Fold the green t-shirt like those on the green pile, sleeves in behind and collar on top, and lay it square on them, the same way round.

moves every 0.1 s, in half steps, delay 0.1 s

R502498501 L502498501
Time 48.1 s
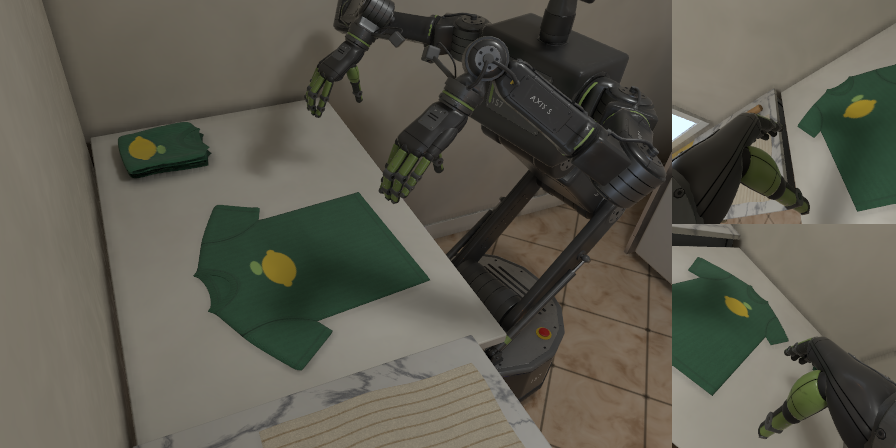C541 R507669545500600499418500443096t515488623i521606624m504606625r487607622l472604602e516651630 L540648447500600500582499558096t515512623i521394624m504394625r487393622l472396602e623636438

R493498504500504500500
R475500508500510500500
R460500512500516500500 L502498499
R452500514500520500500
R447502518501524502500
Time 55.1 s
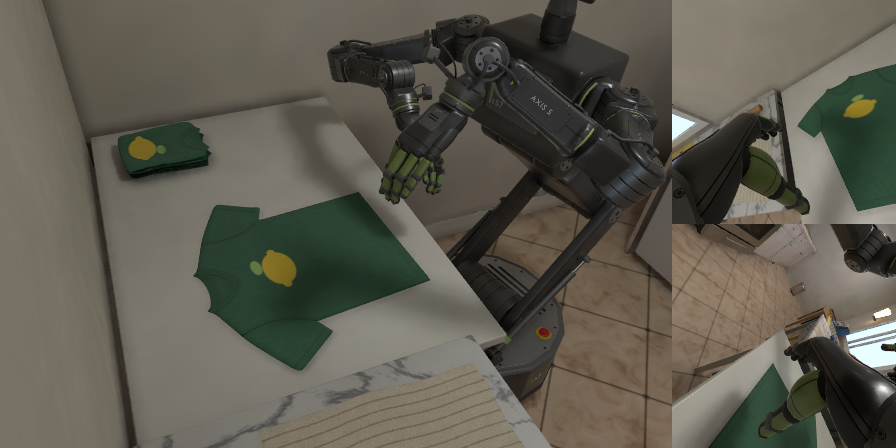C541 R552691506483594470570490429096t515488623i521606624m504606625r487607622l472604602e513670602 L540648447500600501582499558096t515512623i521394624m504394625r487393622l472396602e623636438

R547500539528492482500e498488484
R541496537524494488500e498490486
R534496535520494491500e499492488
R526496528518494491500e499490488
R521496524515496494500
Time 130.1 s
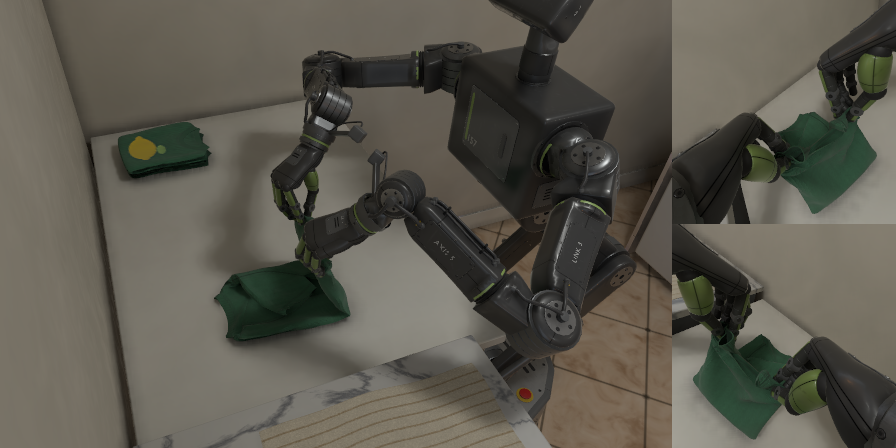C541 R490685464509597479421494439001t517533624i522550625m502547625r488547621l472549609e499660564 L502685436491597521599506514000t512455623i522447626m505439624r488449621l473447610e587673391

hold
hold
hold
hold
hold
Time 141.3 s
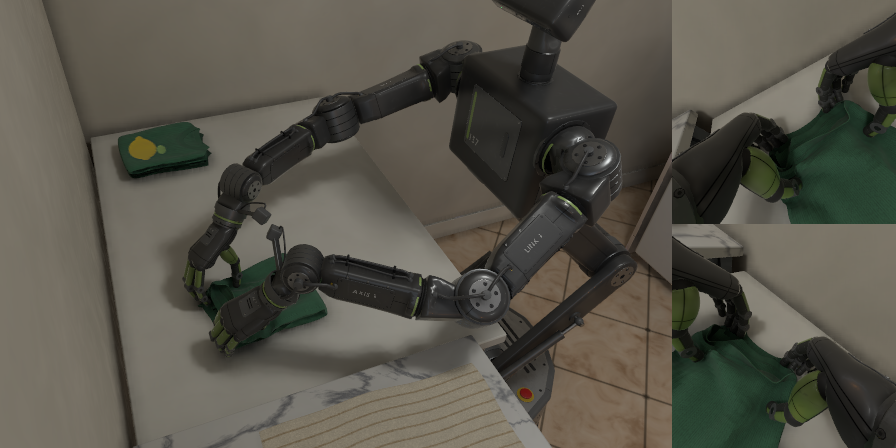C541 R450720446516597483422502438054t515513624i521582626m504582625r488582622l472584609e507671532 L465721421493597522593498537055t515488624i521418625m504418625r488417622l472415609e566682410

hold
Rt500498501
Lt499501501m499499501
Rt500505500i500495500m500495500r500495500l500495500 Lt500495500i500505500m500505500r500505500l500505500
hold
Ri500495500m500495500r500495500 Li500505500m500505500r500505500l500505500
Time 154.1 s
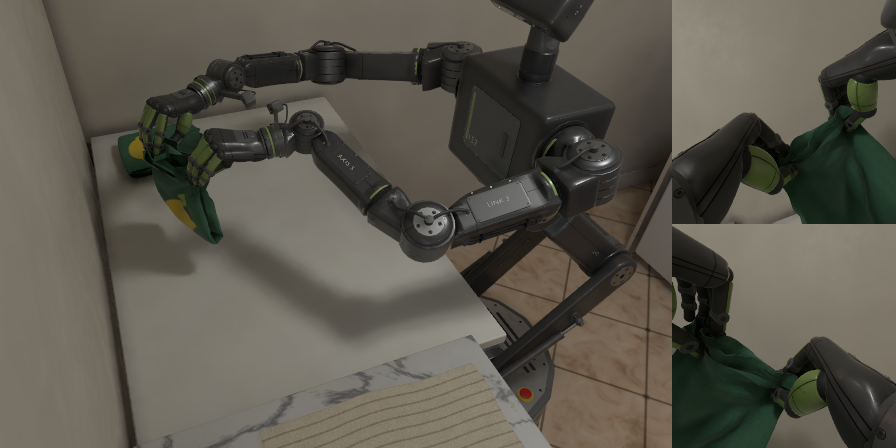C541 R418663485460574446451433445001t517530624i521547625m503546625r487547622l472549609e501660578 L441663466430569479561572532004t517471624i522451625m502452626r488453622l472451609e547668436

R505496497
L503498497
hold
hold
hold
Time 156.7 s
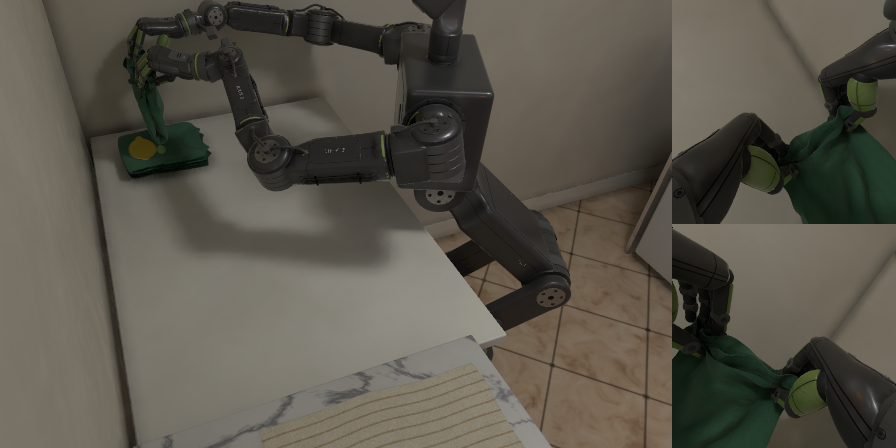C541 R382663583441574467432433469001t517531624i521547625m503546625r487547622l472549609e496660633 L394663556428568510569572503004t518471624i522451625m502452626r488453622l472451609e477668484

hold
hold
R503494495
hold
hold
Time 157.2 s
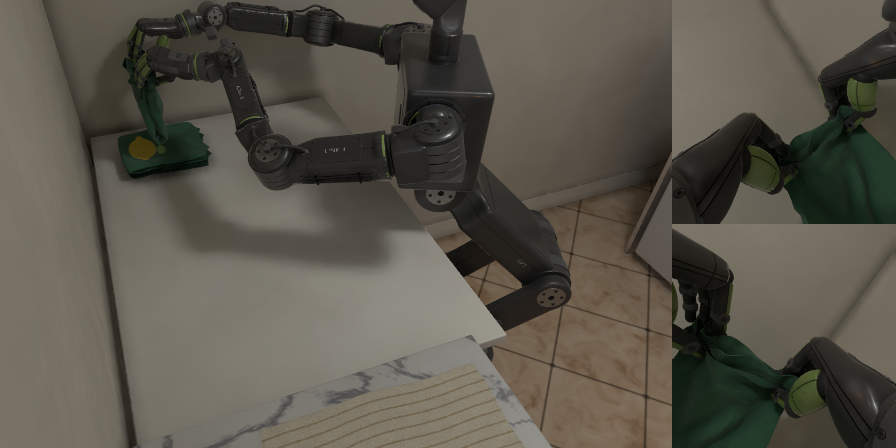C541 R381663584441574467432433470001t517531624i521547625m503546625r487547622l472549609e495660632 L393663557428569510569572503004t518471624i522451625m502452626r488453622l472451609e477668484

hold
hold
hold
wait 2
R494498491501500502500 L494498491501500502500
R484498486499500502500 L484498486499500502500
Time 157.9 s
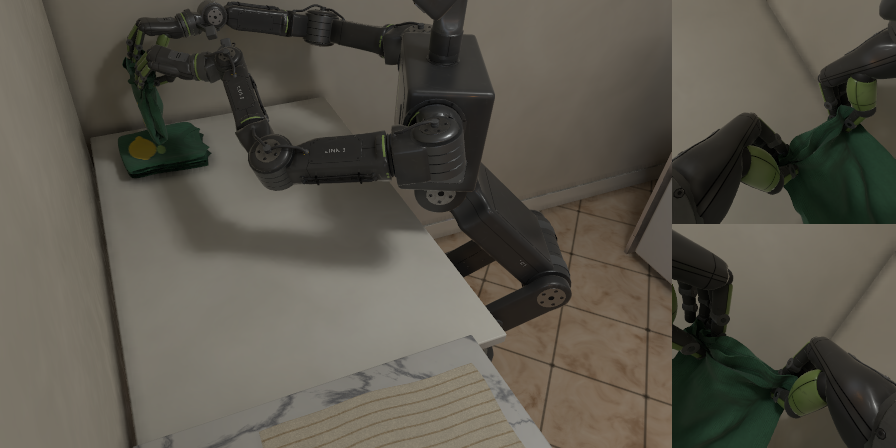C541 R381663583441574467432433470001t517531624i521547625m503546625r487547622l472549609e495660632 L394663556428569510569572503004t518471624i522451625m502452626r488453622l472451609e477668484

R477498481499500502500 L477500481499500502500
R475498482499500504500 L474498480499500504500
R474500480500500506500 L476500479499498504500
R474502480500500506500 L476500479498498507500
R475502482499500504500 L477502481498500507500
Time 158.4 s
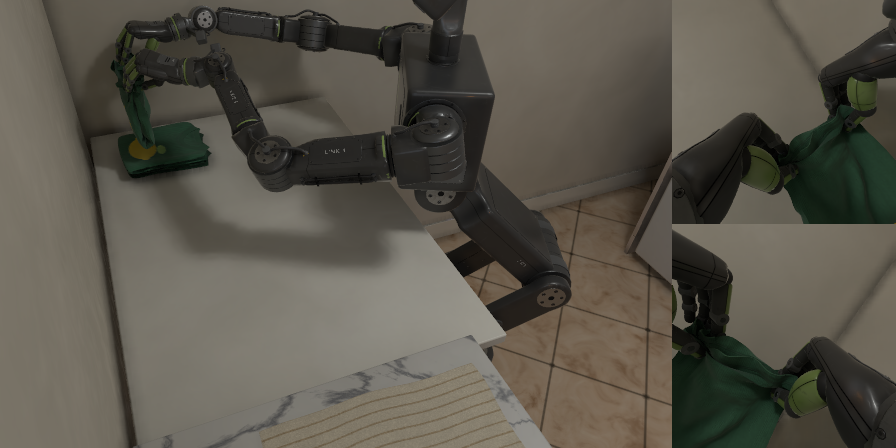C541 R375664579439572466435431470001t517531624i521547625m503546625r487547622l472549609e490662625 L387664552426567509567574503004t518471624i522451625m502452626r488453622l472451609e477668483

R477502483499500504500 L477504481499500504500
R479502485498502507500 L479506483499500504500
R480506487498502507500 L479508485497500505500
R482508486499500504500 L482508488498500507500
R484510488499500504500 L485510489498500507500
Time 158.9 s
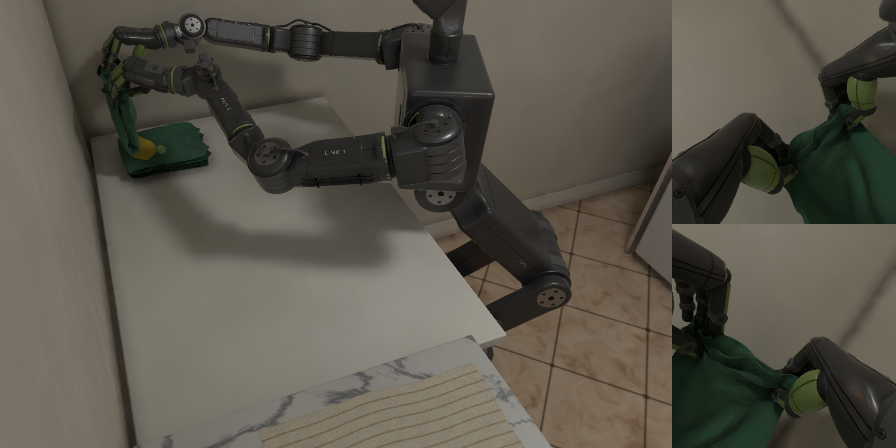C541 R367665575436568465438427472001t517531624i521547625m503546625r487547622l472549609e486664614 L380665547423563507563577501004t518470624i522451625m502452626r488453622l472451609e477669482

R489510488497500505500 L489512488
R492512492497502505500 L491512490499500504500
R494512493499502504500 L492512492499500504500
R496508493 L495510495
R499502496501500502500 L499502496499500502500
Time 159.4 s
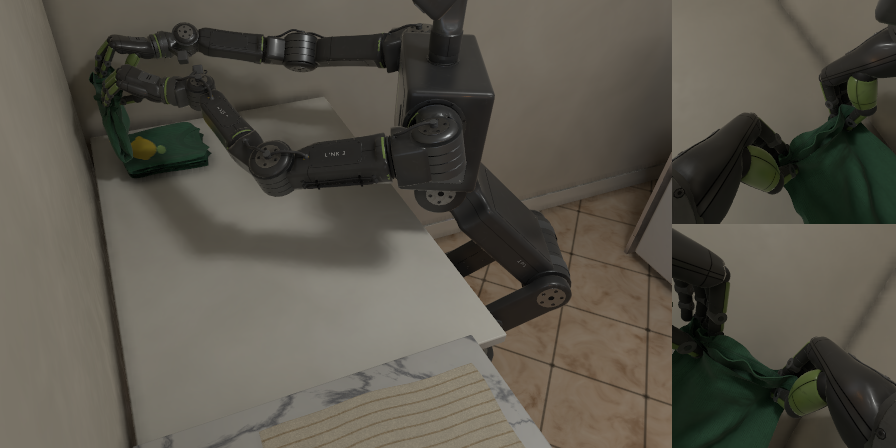C541 R363669572433565464441424473001t517531624i521548625m502546625r487547622l472549609e483666606 L376669545420560506560580500004t518470624i522451625m502452626r488453622l472451609e477670483

R503498497 L501498496
hold
hold
hold
hold
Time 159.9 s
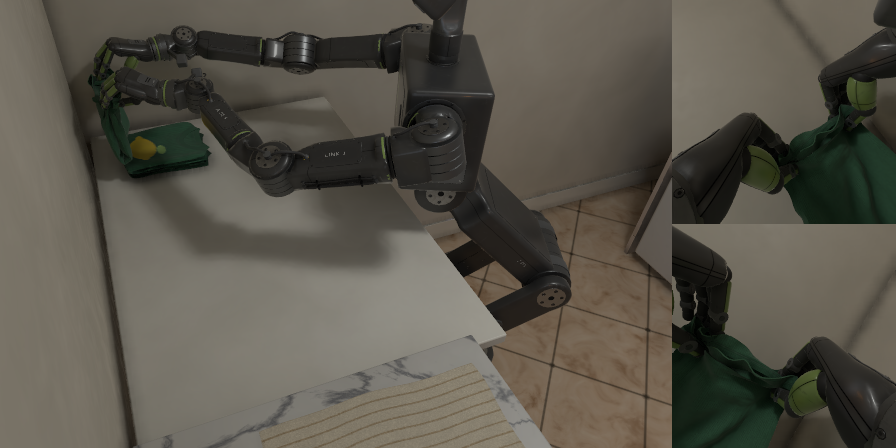C541 R362670572433564464441424473001t517531624i521548625m502546625r487547622l472549609e483667604 L375670545420559506559581499004t518470624i522451625m502452626r488453622l472451609e478671483

R506494498
L503494497
hold
hold
hold
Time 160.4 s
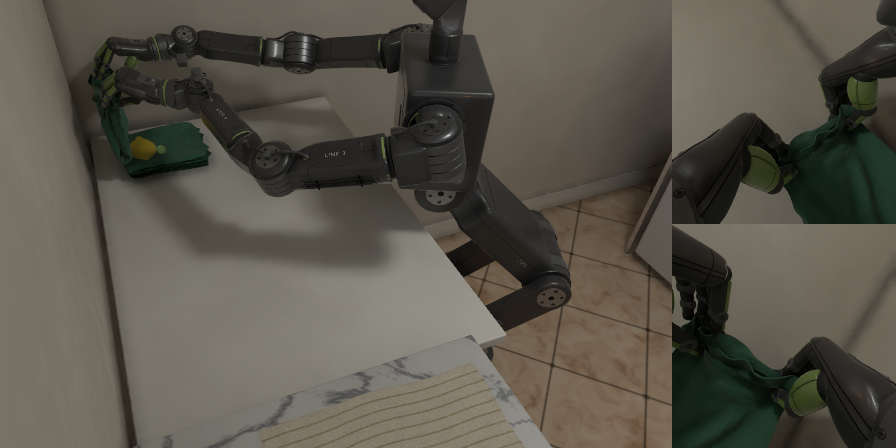C541 R363670572433564464441424473001t517531624i521548625m502546625r487547622l472549609e483667605 L375670545420559506559581499004t518470624i522451625m502452626r488453622l472451609e478671483

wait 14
L504498499
R508502498 L506504498
R508508498 L506510498502500499500
R508514500 L506514498e500502500
R510514499499500498500 L508514500499500498500
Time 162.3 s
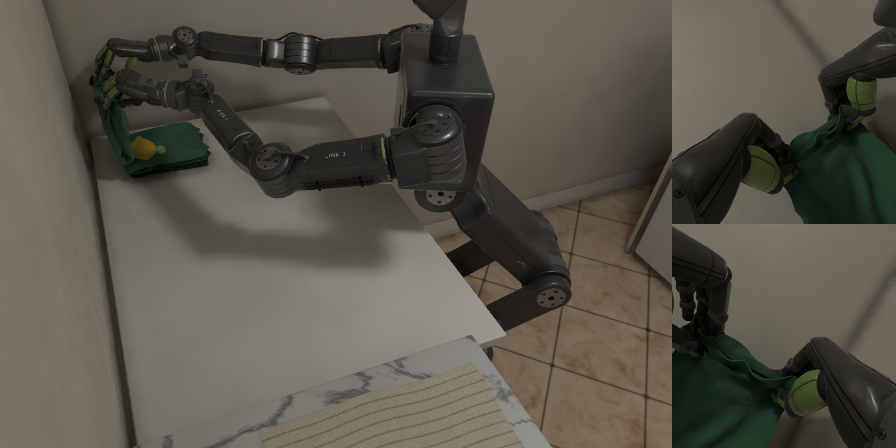C541 R363671572433564464441424473001t517531624i521548625m502546625r487547622l472549609e483668605 L375671545420559506559580500004t518470624i522451625m502452626r488453622l472451609e478672483

R513516501501500498500 L510514499501500498500
R515516500501500498500 L511518501501500498500
R515518502501500498500 L513520501501500498500
R517518504501500498500 L516518504501500498500
R522518505501500496500 L520518505501500498500
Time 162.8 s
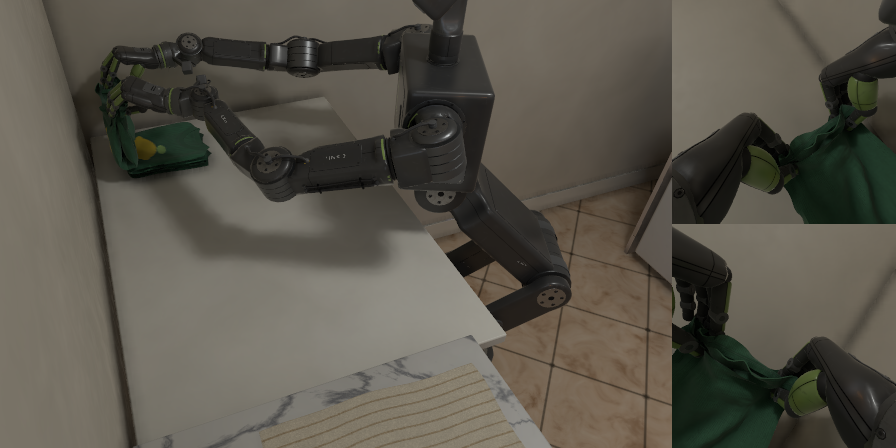C541 R365677573434566464440425473001t517531624i521548625m502546625r487547622l472549609e485672609 L378677546421561507561579500004t518470624i522451625m502452626r488453622l472451609e478674482

R524520506503500495500 L522520507501500496500
R524520506503498495500 L522520507503500495500
R525520508503498495500e513504526 L523520509503500495500
R525520508503500495500 L523522509503500495500
R524518506501500496500 L523520509503500495500
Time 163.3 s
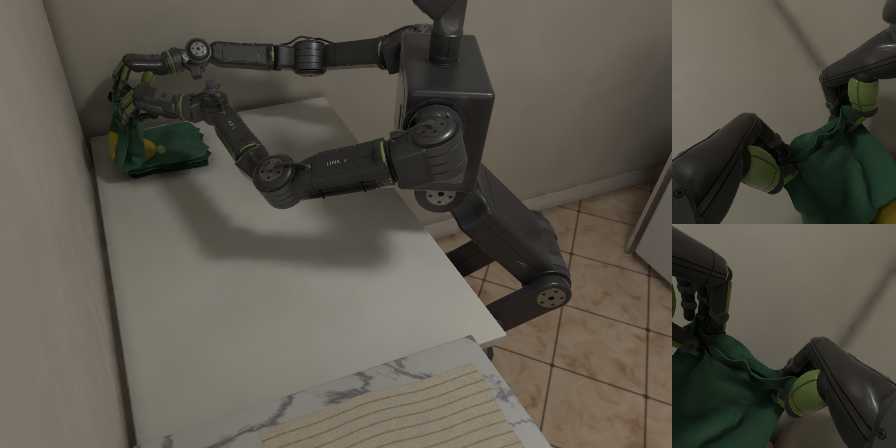C541 R371683576437570465437428471001t517531624i521548625m503546625r487547622l472549609e489674617 L383683548424564508564577502004t518470624i522451625m502452626r488453622l472451609e480678482

R524520506502500493500 L522520507502500493500
R522520507502500493500 L522520507502502493500
R522516507503500495500 L522518505503500495500
R522518505503500495500 L520518505503500495500
R522516505502500493500 L518518506502500493500
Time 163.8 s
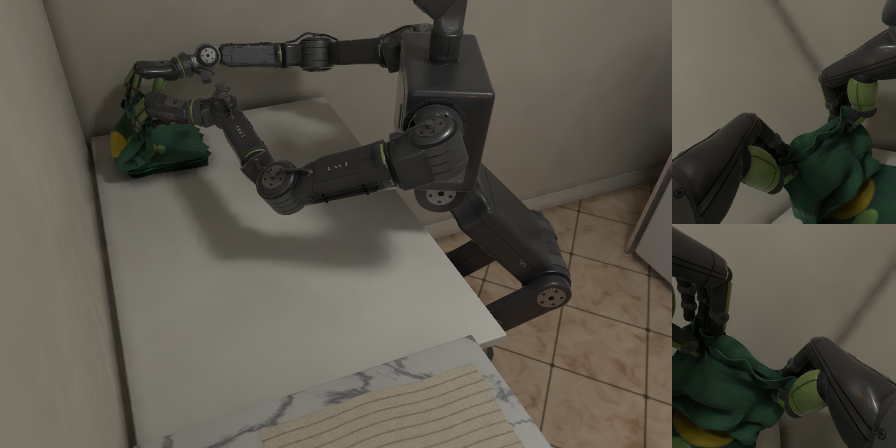C541 R376689578441574467433432469001t517531624i521548625m503546625r487547622l472549609e493675624 L389689551427568510568573504004t518470624i522451625m502452626r488453622l472451609e481682482

R520516505502500493500 L518516506502500493500e501502502
R519514503503500495500 L518514506503500495500
R517514504503500495500 L517512504503500495500
R515510502503500495500 L515510502501500496500
R515508500503500495500 L513510503501500496500
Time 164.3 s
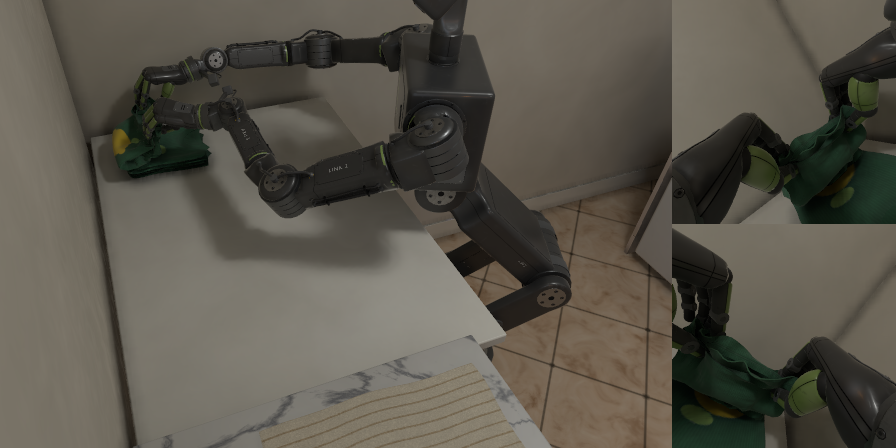C541 R381695581445577469430437468001t517531624i521547625m503546625r487547622l472549609e496675628 L393695553431571511572569506004t518470624i522451625m502452626r488453622l472451609e482684482

R510504499
hold
hold
hold
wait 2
R501496498
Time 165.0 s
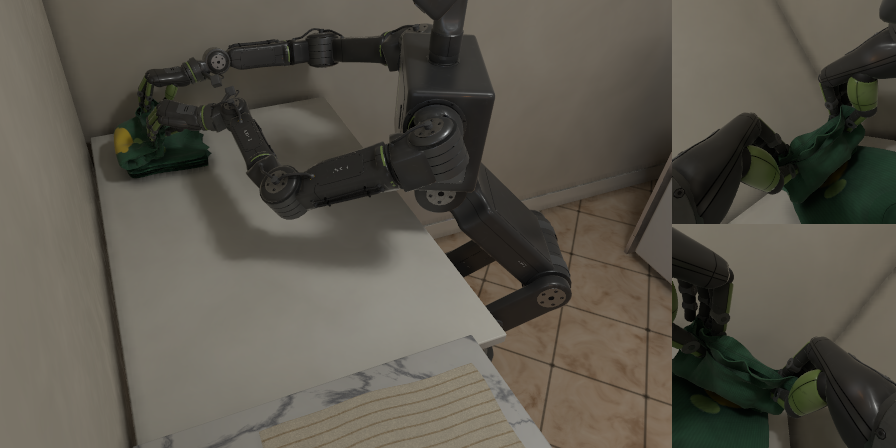C541 R383696581446579470428439467001t517531624i521547625m503546625r487547622l472549609e497675630 L395696554432573512573568506004t518470624i522451625m502452626r488453622l472451609e482685482

hold
hold
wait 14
R506502498 L508504500502500499500
R513508501501500498500e502496506 L513510503501500498500
R516512504503500495500e506496509 L516512504501500496500
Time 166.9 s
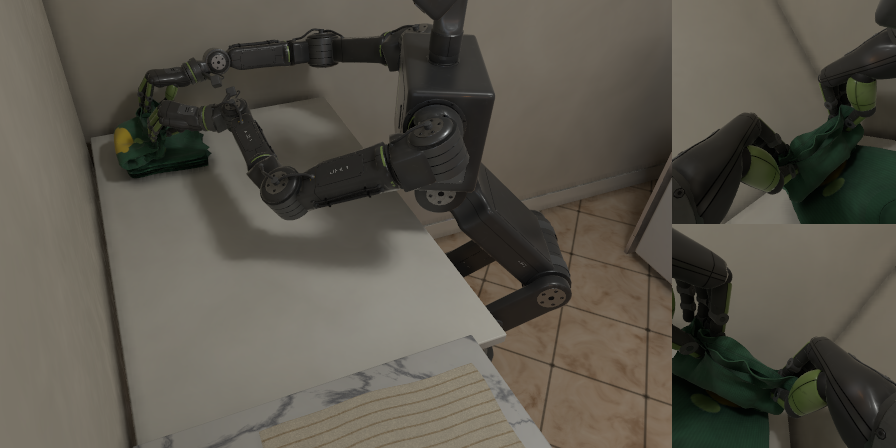C541 R383697581447579470428439467001t517531624i521547625m503546625r487547622l472549609e497675630 L396697554433573512574567506004t518470624i522451625m502452626r488453622l472451609e483686482

R518512506501500496500e507498511 L516512506503500495500
R518516506503500495500 L518516506503500495500
R517514504503500495500 L518514506503502495500
R520514505502500493500 L518514506502502493500
R520516505504500493500 L517516504502500493500
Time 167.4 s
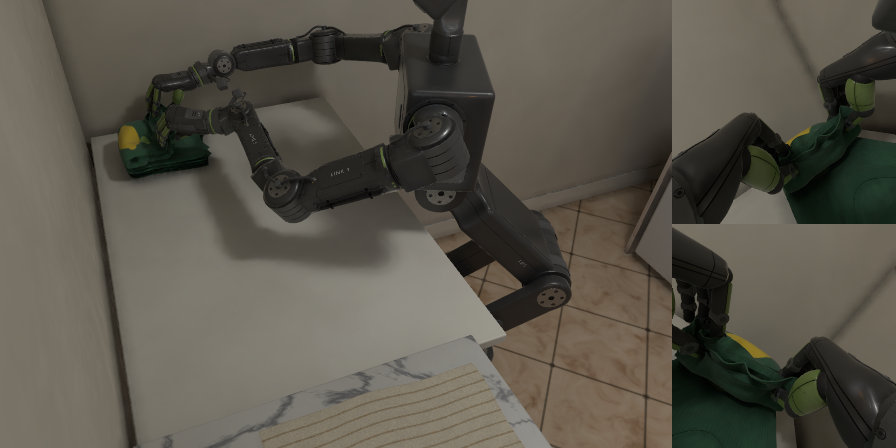C541 R387702584450582472425443466001t517531624i521547625m503546625r487547622l472549609e499674633 L400702557436576514577564507004t518470624i522451625m502452626r488453622l472451609e484688483

R520514505504500493500 L518514506504500493500
R518512506504500491500 L518512506504500491500
R517510504504500491500 L518512506504500491500
R516510504504500493500 L516512504504500493500
R516510504504500493500 L515510502502500493500
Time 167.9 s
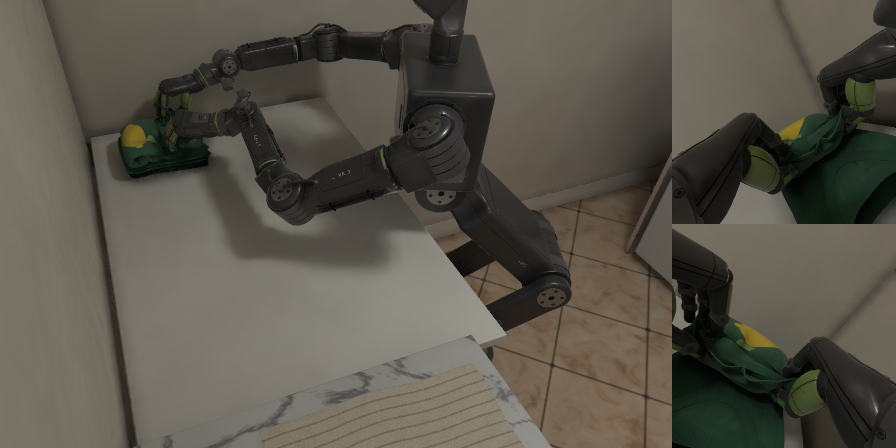C541 R392706586457587475421450464001t517531624i521547625m503546625r487547622l472549609e501673636 L404706559442580517582557509004t518470624i522451625m502452626r488453622l472451609e485691484

R515508502504500493500 L513508503502500493500
R513506503502500493500 L511506503504500493500
R511504501502500493500 L511504503504500493500
R506502500 L509504502
hold
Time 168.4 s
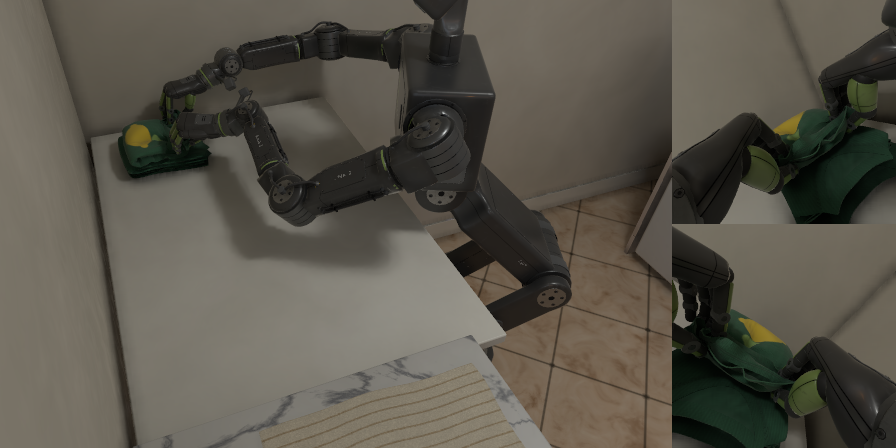C541 R395709587462590477418456463001t517530624i521547625m503546625r487547622l472549609e502672637 L407708560447582519585552511004t518471624i522451625m502452626r488453622l472451609e486692484

hold
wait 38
R504500499 L506502500
R509500502 L509502502
R511500503 L511504503
R511500503 L513504503
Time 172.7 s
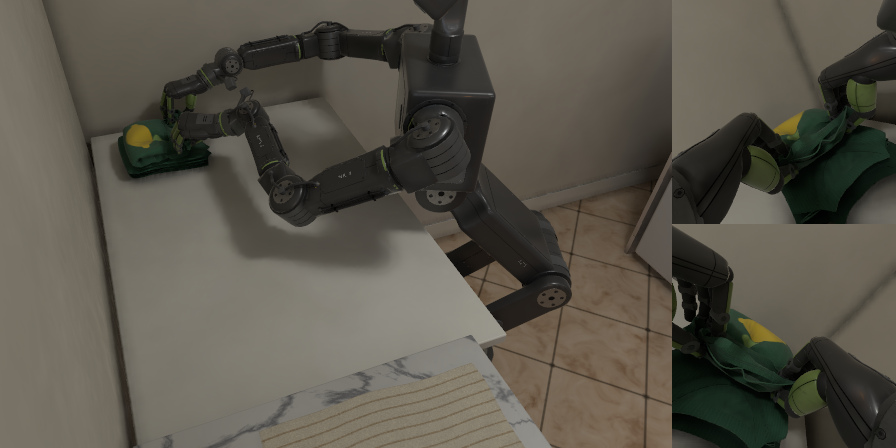C541 R395709587462590477418456463001t517530624i521547625m503546625r487547622l472549609e503672638 L408708560447582519585552511004t518470624i522451625m502452626r488453622l472451609e486692484

R511502503 L511504503
R511502503 L511504503
hold
hold
hold
